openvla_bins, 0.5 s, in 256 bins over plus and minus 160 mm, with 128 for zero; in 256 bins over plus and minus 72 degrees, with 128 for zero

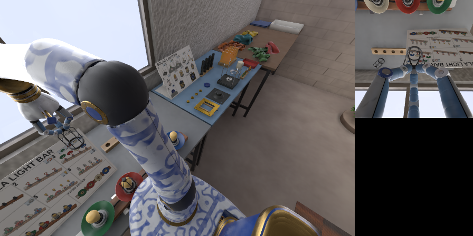R -409 33 497, -6 62 78, -93 26 -27, 10, tips 0 -13 146, 11 7 145, -11 7 146. Base. Camera 1602, 0 -65 -76

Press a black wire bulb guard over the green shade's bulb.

161 229 92 128 127 128 0 128 128 128 128 128 128 128 128 128 128 128 128
